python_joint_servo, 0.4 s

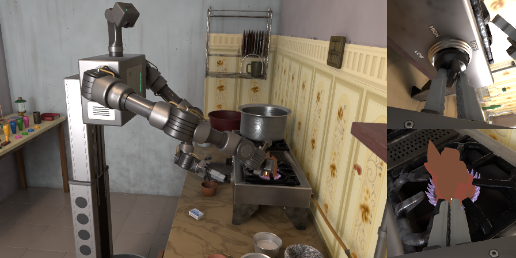R joints 76 23 -106 53 -13 33 -111, 727 -105 1052, 29 80 -53, 94 -33 0, 2. L joints 53 4 -138 76 73 -47 -65, 551 -33 953, 89 -43 -15, -15 -58 80, 14. Torso joints 912. Base. Camera 598 -1402 1611, -13 95 -30, 99 15 2
right.servo_j([1.333, 0.410, -1.851, 0.924, -0.221, 0.584, -1.933])
right.gripper.move(0.002)
left.servo_j([0.924, 0.072, -2.406, 1.328, 1.269, -0.828, -1.134])
left.gripper.move(0.014)
torso.move(0.912)
base.move(0.000, 0.000, 0.000)

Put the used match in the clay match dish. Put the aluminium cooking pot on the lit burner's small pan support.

right.servo_j([1.332, 0.408, -1.851, 0.921, -0.221, 0.585, -1.934])
right.gripper.move(0.000)
left.servo_j([0.787, 0.095, -2.255, 1.202, 1.296, -0.598, -1.003])
left.gripper.move(0.011)
torso.move(0.913)
